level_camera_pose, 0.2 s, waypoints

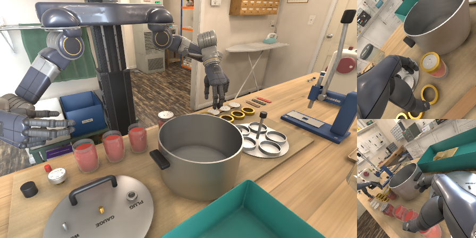R -298 246 415, 62 34 71, 75 0 -66, 80, tips 15 -1 125, 24 94 125, 7 94 125, -10 40 66, -22 39 59. L 132 315 687, 0 100 0, -30 0 95, 74, tips 15 -2 125, 23 -91 126, 6 -92 126, -10 -40 66, -21 -40 59. Base. Camera 450, 0 50 86, 100 0 0
R425561354562534571575500434080t500500500i500500500m500500500r500500500l500500500 L533579422500600500470500595074t500500500i500500500m500500500r500500500l500500500 B500500500

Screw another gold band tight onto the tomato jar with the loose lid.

R426561354562534571575500434080 L538588423500600500468500595074r500500499l499500499
